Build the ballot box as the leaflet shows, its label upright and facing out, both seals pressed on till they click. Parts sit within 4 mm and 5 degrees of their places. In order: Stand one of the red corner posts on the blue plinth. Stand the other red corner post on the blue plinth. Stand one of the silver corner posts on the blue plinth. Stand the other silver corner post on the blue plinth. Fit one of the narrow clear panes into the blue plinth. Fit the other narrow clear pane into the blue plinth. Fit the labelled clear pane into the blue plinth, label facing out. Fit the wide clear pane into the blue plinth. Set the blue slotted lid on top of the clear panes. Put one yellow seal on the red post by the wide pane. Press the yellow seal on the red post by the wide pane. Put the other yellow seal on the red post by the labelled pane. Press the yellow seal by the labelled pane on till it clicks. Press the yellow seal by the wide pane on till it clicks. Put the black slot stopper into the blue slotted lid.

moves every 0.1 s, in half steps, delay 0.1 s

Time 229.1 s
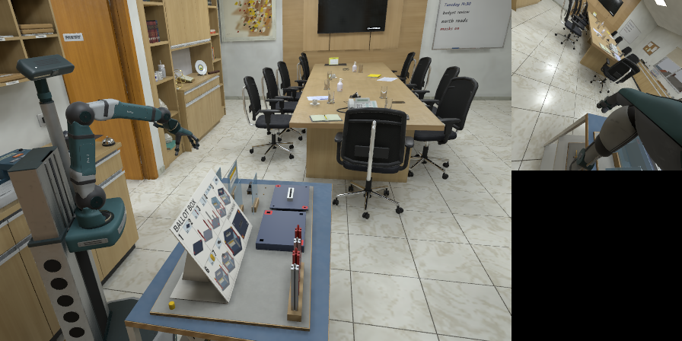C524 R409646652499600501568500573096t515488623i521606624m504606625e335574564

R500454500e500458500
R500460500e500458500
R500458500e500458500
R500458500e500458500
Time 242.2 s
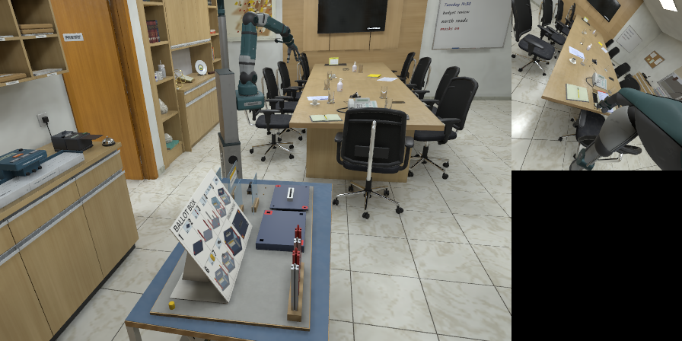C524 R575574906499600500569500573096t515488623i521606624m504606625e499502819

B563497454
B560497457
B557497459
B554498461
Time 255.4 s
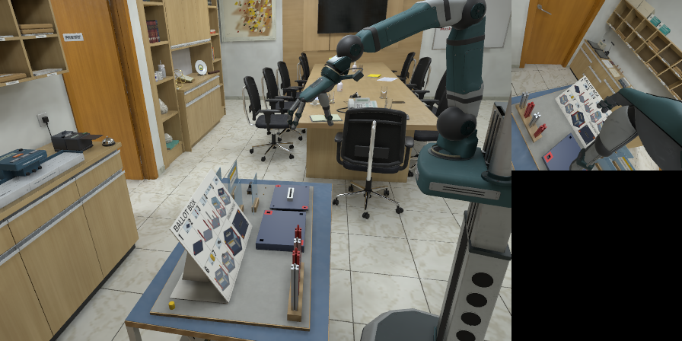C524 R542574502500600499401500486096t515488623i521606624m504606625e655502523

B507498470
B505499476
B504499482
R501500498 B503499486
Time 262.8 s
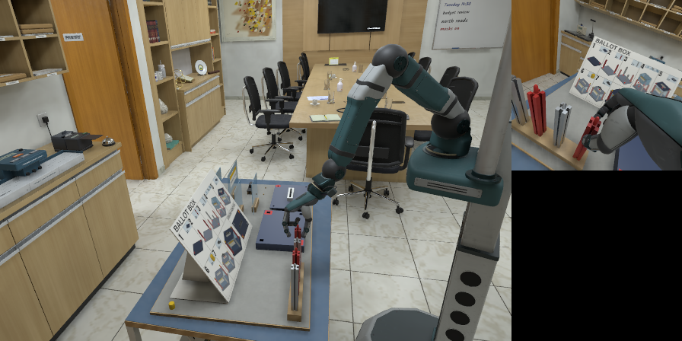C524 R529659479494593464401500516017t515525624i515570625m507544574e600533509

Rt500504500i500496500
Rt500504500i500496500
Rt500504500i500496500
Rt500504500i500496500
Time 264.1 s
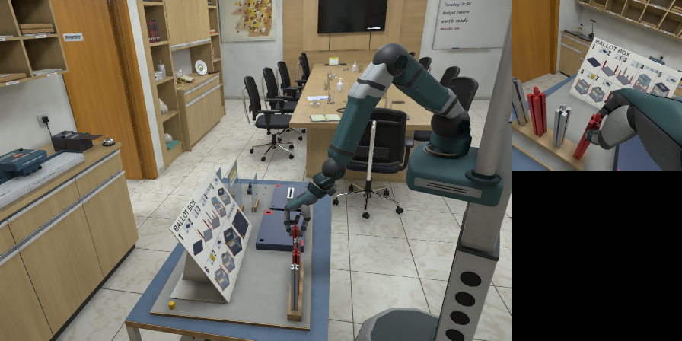C524 R529657479494593464401500516005t515533624i515562625m507544569e601531509

R502456499
R500466500t502517494m500500497
R500478500
Rm500500497
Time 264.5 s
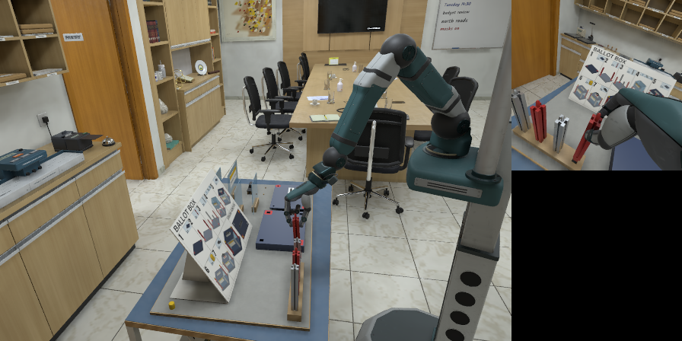C524 R529648479494593464401500516005t515533624i515562625m507544566e606526510

hold
R500498500
hold
hold
R495500515503500501500t502515495i503485495m500501499
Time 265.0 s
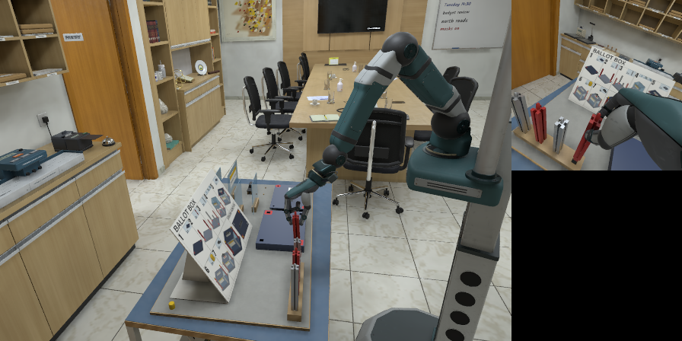C524 R529647479494593464401500516005t515533624i515562625m507544563e607525511

R488500533504500500500t502512496i502488496
R482500555509502501500t501509497i501491497
R478500572511502500500t501508498i501492498
R474500584515502500500t501507498i501494498
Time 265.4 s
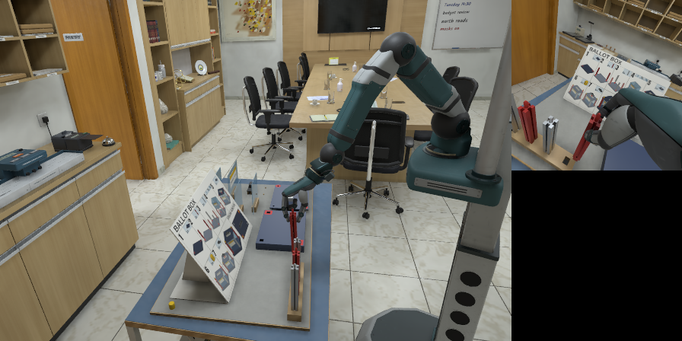C524 R527647486493594467401499517006t515533624i515562625m507545562e606525513

R471498592515500500500t501506499i501494499m500500501
R471498596515500500500t501505499i501495499m500500502
R471500598517500499500
R471500598516500498500i500495499m500499502
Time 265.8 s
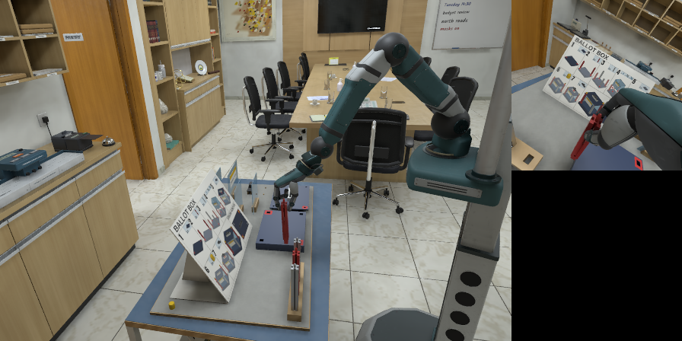C524 R521647504493597478402497517006t516532625i515563626m507545563e604526521

R473500598514502498500t500505499m500499502
R476498599514502498500t500504499i500496499m500499502
R476496599514500497500
R476498599516500496500m499500502
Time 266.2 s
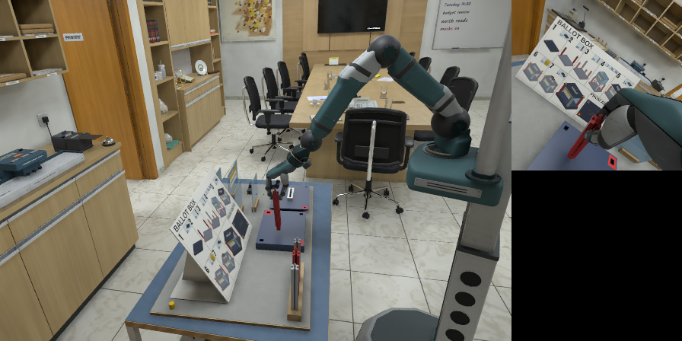C524 R515647525495599488402497517006t516532625i515563626m507544566e602527529

R476500599514500497500
R477498596514500497500
R480496588511500495500
R484496576509500496500
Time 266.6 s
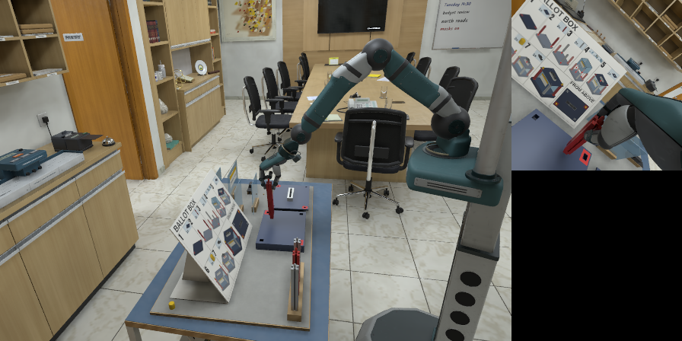C524 R510647545498600498401498517006t516532625i515563626m506544567e599531537

R487498562507500497500
R491500547506500498500
R494498533504500498500
R496498517
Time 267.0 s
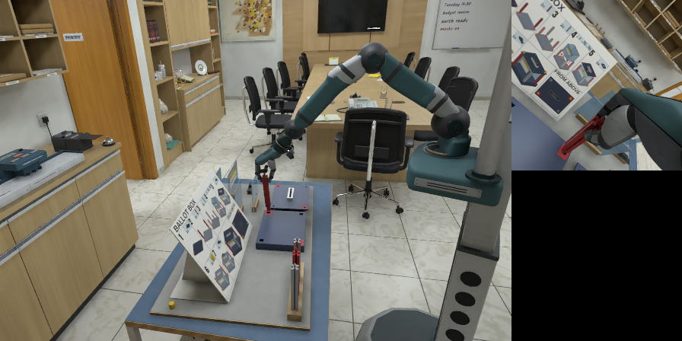C524 R507647558501600503401500517006t516532625i515563626m506544567e598534542

R500498506503500501500
hold
R501498502
R501500502t500506498i501493498m500500501
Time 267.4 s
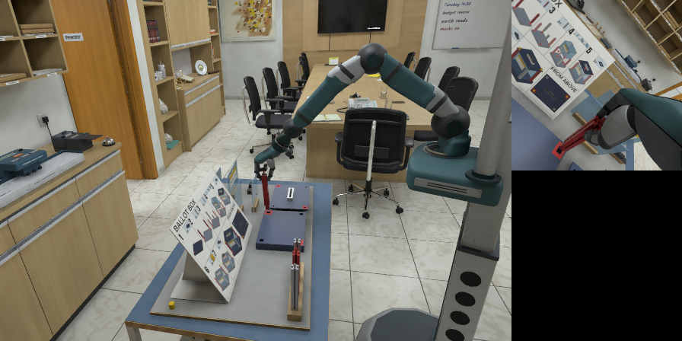C524 R506647561501600505401500516006t516532625i515563626m506544567e598534543

R500506500t502516494i503483494
R500512500t503527489i505474489m500501499
R500514500500500500500t503531487i506470486m500501498
R500512500t503530487i506470486m500500497
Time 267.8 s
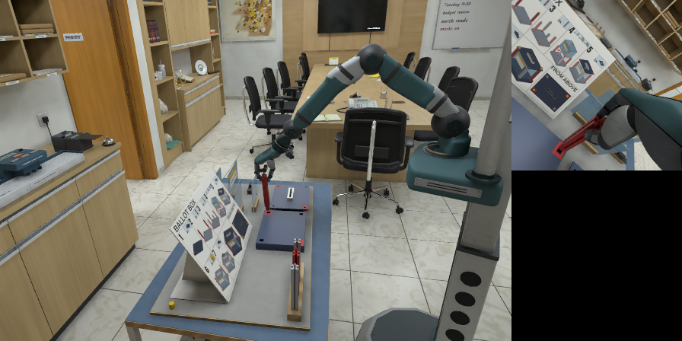C524 R506648561501600505401500516004t516534624i515562625m506544567e597535543

Rm500500497
hold
Rm500501498
hold
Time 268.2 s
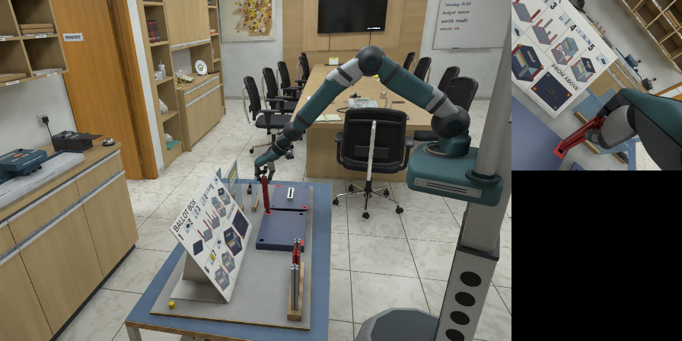C524 R506650561501600505401500516004t516534624i515562625m506544564e597536543

hold
R504502505
R508506508502500499500
hold
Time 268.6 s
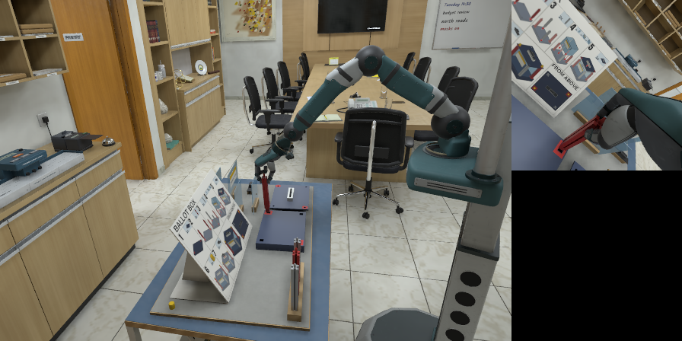C524 R507650561501600505401500516004t516534624i515562625m506545563e597536543

hold
hold
hold
hold
R499500498502498499500
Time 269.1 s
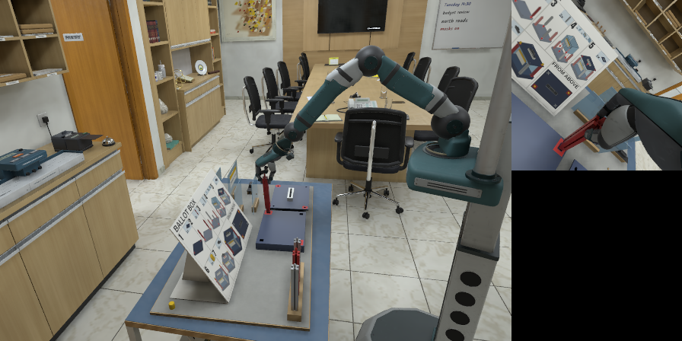C524 R507651562501600505401500516004t516534624i515562625m506545563e597536544

R500500496502496499500
R501504497
R500508500
R500512500
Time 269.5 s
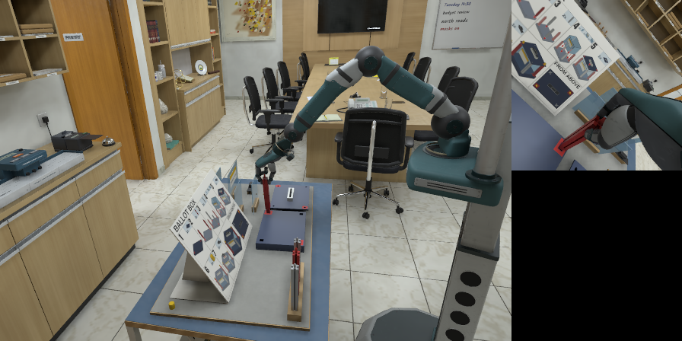C524 R507652561501600506401500514004t516534624i515562625m506545563e596536543

R500510500
R500504500
hold
hold
R506502510502500499500
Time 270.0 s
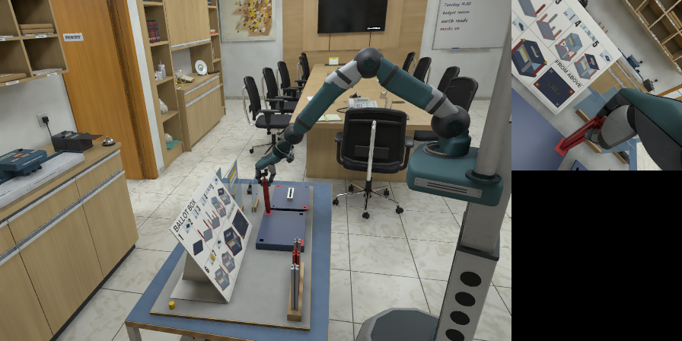C524 R507653561501600506401500514004t516534624i515562625m506545563e596537544

R513506521
R514510523504500500500
R509512518
R507516512
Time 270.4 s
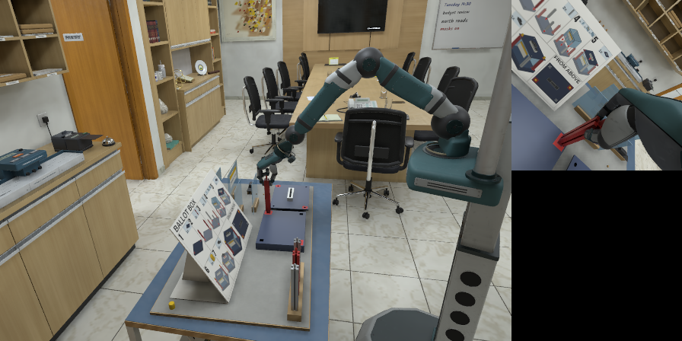C524 R509654564501600508401500514004t517534624i515562625m506545563e596537545

R504520509
R502516510
hold
hold
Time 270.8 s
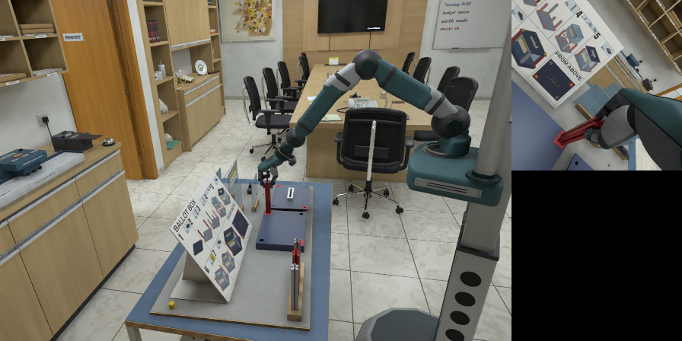C524 R509657565501600508401500514004t517534624i516561625m506545562e595539545

R504506509t500523491i504477491
Rt500508498i501492498
R504506509t500499500i500501500
Rt500497500i500503500
Rt500495500i500505500
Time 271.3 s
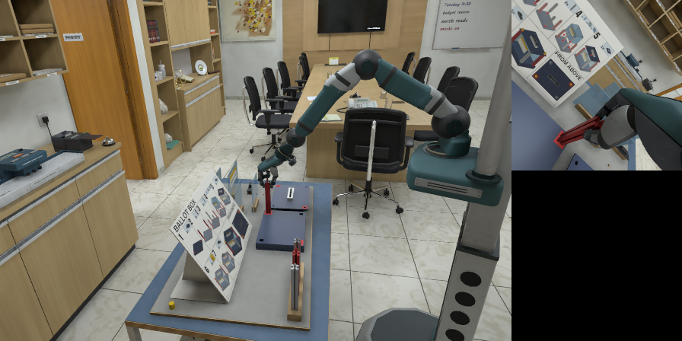C524 R509657565501600508401500514007t517532625i516563625m506545562e595539545

Rt499486500i500513500m500499505
Ri499511500m500499507
Rt498492500i499505500
Rt499498500m500500506
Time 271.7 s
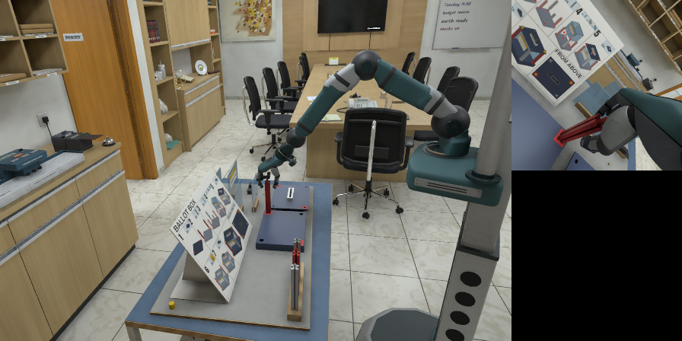C524 R510658566501600509401500514025t516520625i515575625m506544568e595539546

Rm500500505
R500496500t500501500m500500502
R500476500m500500502
R500454500
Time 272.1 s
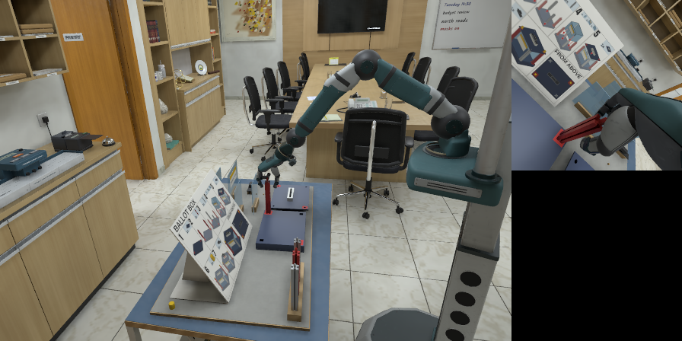C524 R510657566501600509401500514025t515519625i515574625m506544573e595539546

R500432500
R501424493m500500501
R504446457494500502500
R509478421489502505500
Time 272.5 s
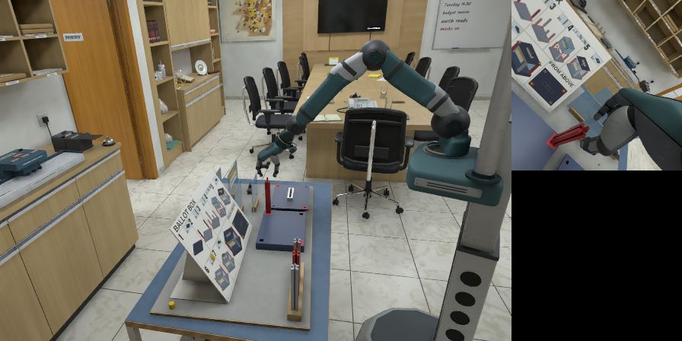C524 R510643564500600508401499514024t515519625i515574625m506544574e600532544

R507496402488502507500
R508500397486502508500
R509502397485500506500
R511502396485500506500
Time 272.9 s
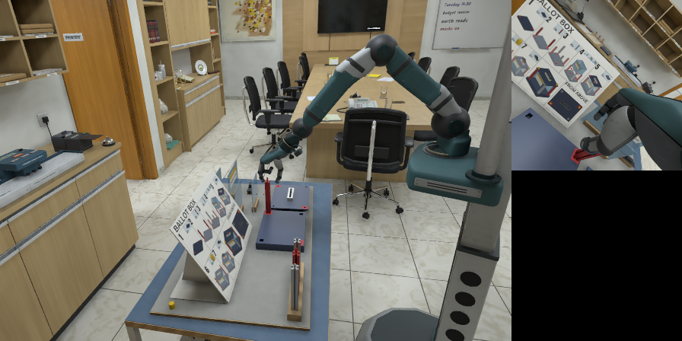C524 R511642544495600499401496516024t515519625i515574625m506543574e603527537

R511502396484500504500
R513502395484500504500
R513502395483500505500
R515500394482500503500
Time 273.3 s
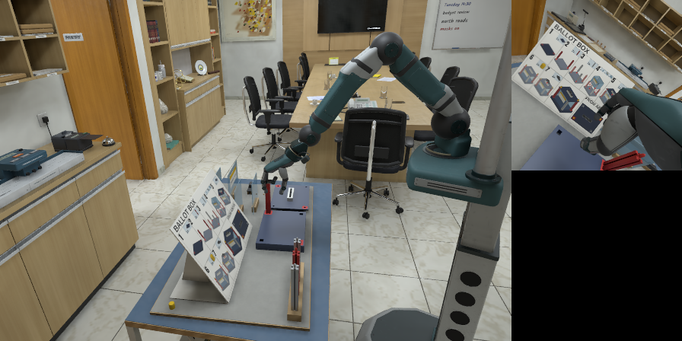C524 R514643522492599488402494516024t515519625i515574625m506543574e604525528

R515500394482500503500
R516500396482500503500
R518502397483500501500
R520500397483498501500
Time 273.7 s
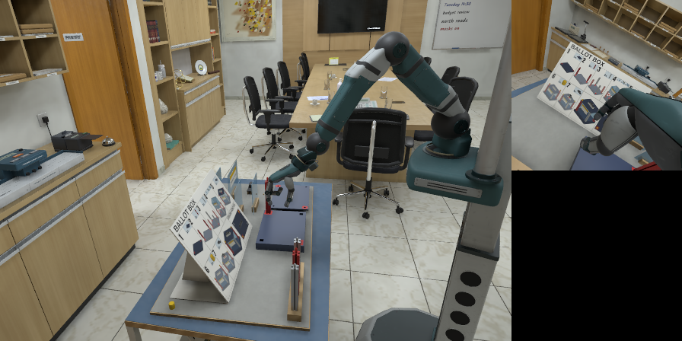C524 R517643500490596475402494517024t515519625i515574625m506543574e605525520

R519498395483498501500
R520498397480500499500
R523500398480500499500
R524500399482498499500
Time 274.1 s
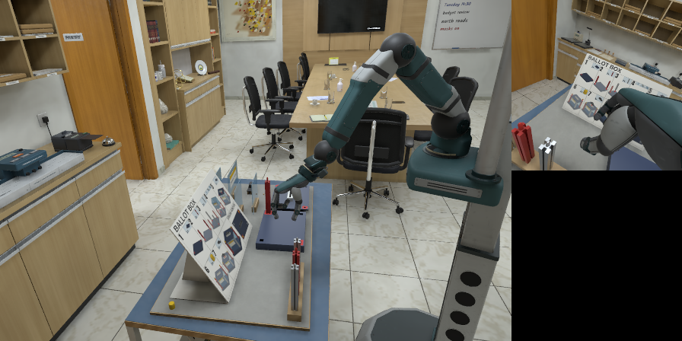C524 R521642478490592462402497517024t515519625i515574625m506543574e606525512

R523504404484498498500
R521510415486498497500
R514520445489498500500
R508524471494500500500
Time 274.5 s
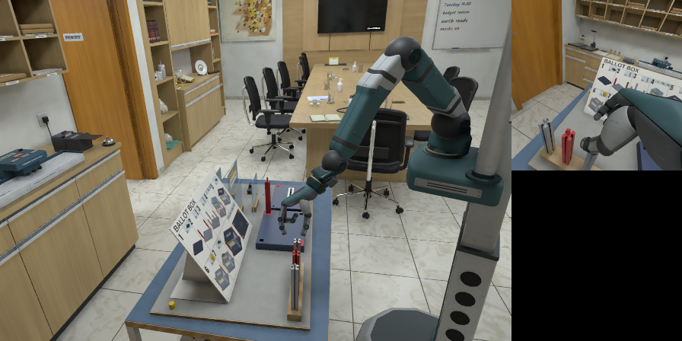C524 R526644459492588453401500516024t515519625i515574625m506543574e606528504

R504518490
hold
R502500499
hold
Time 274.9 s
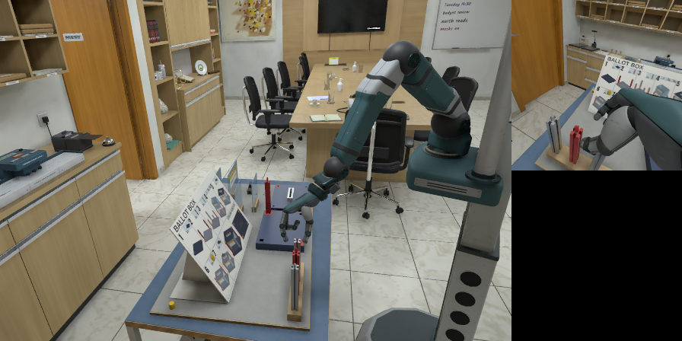C524 R526647457492587451401500516024t515519625i515574625m506543574e605530501

hold
R499516492498500501500
R495532483
R495542476496500500500
R495544476494500500500
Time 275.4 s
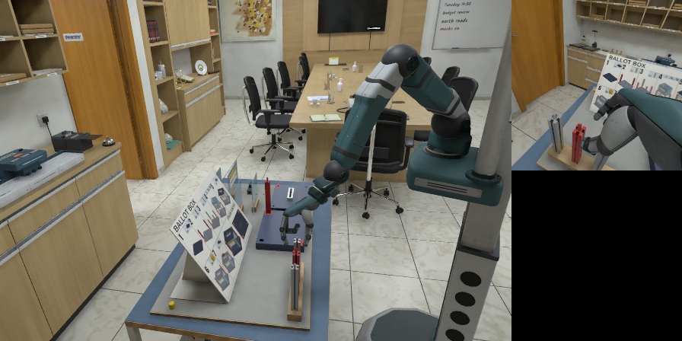C524 R526650455492586450401500516024t515519625i515574625m506543574e603533500

R496538480
R496528484496500502500
R499516492
hold
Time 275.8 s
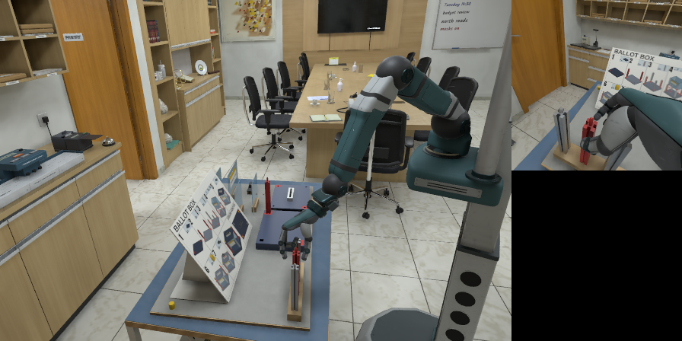C524 R525658450491585447401500516024t515519625i515574625m506543574e599540496

hold
hold
Rt499506500i500495500
hold
Rt500505500i500495500
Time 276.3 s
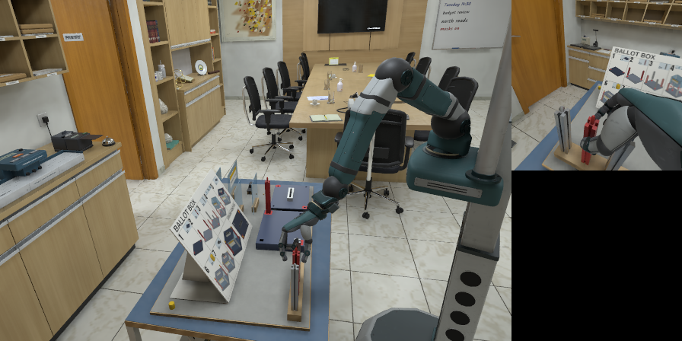C524 R525659450491584447401500516023t515521625i515573625m506543574e599541496

Rt500505500i500495500
Rt500505500i500495500
Rt500505500i500494500
Rt500505500i500494500
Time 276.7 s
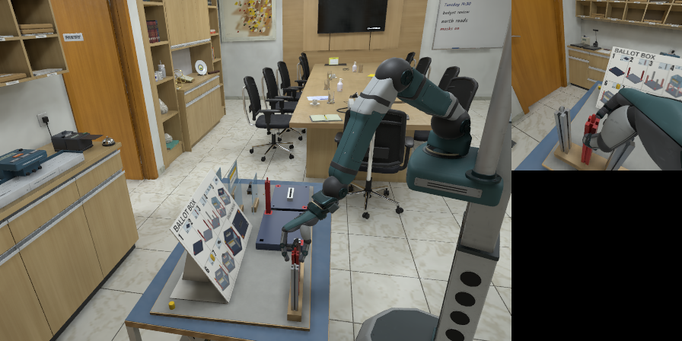C524 R525659450491584447401500516012t515528625i515567626m506543574e599541496

Rt500505500i500494500
Rt500501500
Rt500507498i501493498m500500499
Rt501514495i502487495m500500497
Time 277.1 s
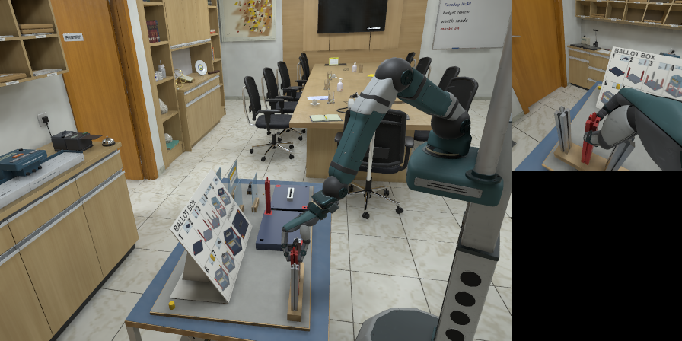C524 R525659450491584447401500516007t515531625i515562626m506544574e599540496

Rt502520493i503482493
R500492500m500500497
R500476500t502519494m500500497
R500462500m500500497
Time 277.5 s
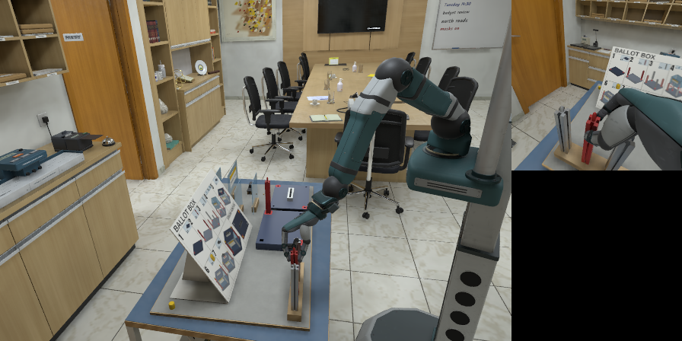C524 R525658450491584447401500516005t515532624i515561625m506544571e599540496

R501454502m500500497
R501456502
R500464500m500500497
R500478500
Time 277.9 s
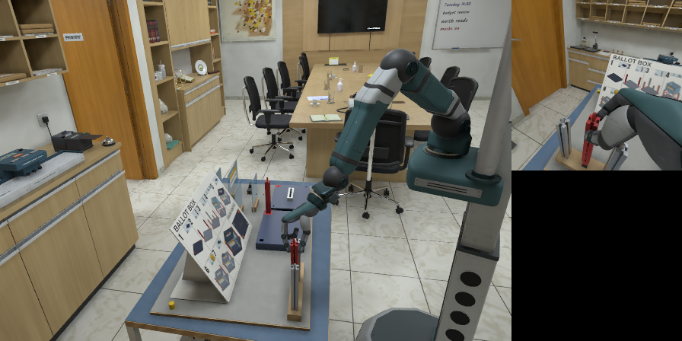C524 R525650450491584447401500516005t515532624i515561625m506544568e603534498

Rm500500497
hold
R502498499m500501497
R502498499
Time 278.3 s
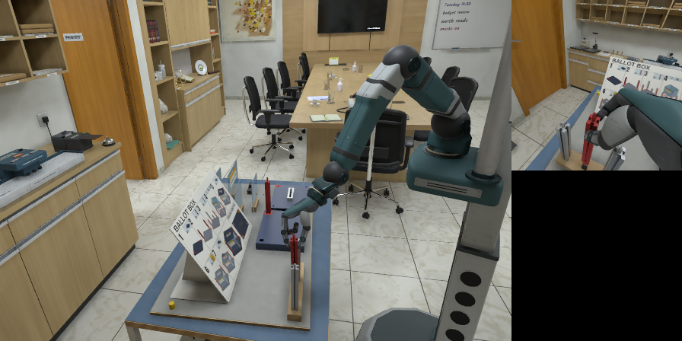C524 R525647450491584447401500516005t515532624i515561625m507544565e604533499

hold
R498500501t503517495i503484495
R484496509502500499500t502513496i502487496
R468492517506500500500t502511497i502490497
